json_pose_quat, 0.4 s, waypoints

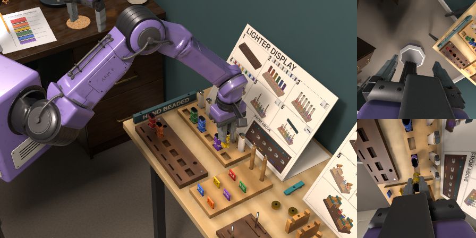R 494 -478 107, 1 0 -100, 90 -44 1, 17. L 491 17 324, 0 0 -100, 4 -100 0, 94. Base. Camera -503 -968 1225, 60 40 -69, 55 -84 0
{"right": {"position": [0.494, -0.478, 0.107], "rotation": [0.002, 0.848, 0.530, 0.003], "gripper": 0.017}, "left": {"position": [0.491, 0.017, 0.324], "rotation": [0.000, -1.000, -0.022, 0.000], "gripper": 0.094}, "base": [0.000, 0.000, 0.000]}

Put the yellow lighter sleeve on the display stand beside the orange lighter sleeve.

{"right": {"position": [0.466, -0.392, 0.122], "rotation": [0.000, 0.848, 0.530, 0.001], "gripper": 0.000}, "left": {"rotation": [0.000, -1.000, -0.022, -0.001]}}
